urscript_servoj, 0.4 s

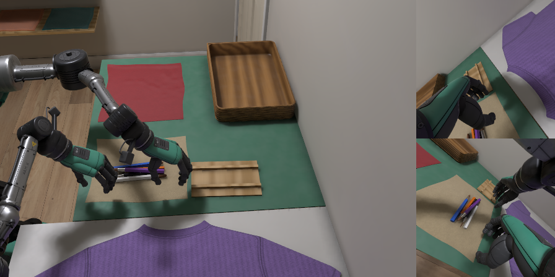R joints 111 50 -75 134 64 -96 79, 477 -92 61, 0 0 -100, 100 1 0, 44, tips 15 17 124, 21 76 125, 4 77 125, -12 77 122, -27 78 109. L joints 116 2 -85 67 60 -81 66, 668 -95 59, -1 -1 -100, -100 -1 1, 44, tips 15 -18 124, 21 -76 125, 4 -77 125, -12 -77 122, -27 -79 109. Torso joints 90. Base. Camera 734 -894 937, 3 74 -68, 100 -5 0
servoj([1.9318, 0.8684, -1.3115, 2.3446, 1.1125, -1.6697, 1.3868]) # right
rq_move(138) # right
set_thumb([0.015, 0.017, 0.124]) # right
set_index([0.021, 0.076, 0.125]) # right
set_middle([0.004, 0.077, 0.125]) # right
set_ring([-0.012, 0.077, 0.122]) # right
set_little([-0.027, 0.078, 0.109]) # right
servoj([2.0245, 0.0430, -1.4799, 1.1707, 1.0464, -1.4169, 1.1573]) # left
rq_move(139) # left
set_thumb([0.015, -0.018, 0.124]) # left
set_index([0.021, -0.076, 0.125]) # left
set_middle([0.004, -0.077, 0.125]) # left
set_ring([-0.012, -0.077, 0.122]) # left
set_little([-0.027, -0.079, 0.109]) # left
set_torso([0.090])
set_base([0.000, 0.000, 0.0000])

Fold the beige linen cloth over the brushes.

servoj([1.8953, 0.8662, -1.3436, 2.3554, 1.0556, -1.6551, 1.4128]) # right
rq_move(136) # right
set_index([0.021, 0.077, 0.125]) # right
servoj([1.9903, 0.0441, -1.4958, 1.1760, 1.0233, -1.3899, 1.1666]) # left
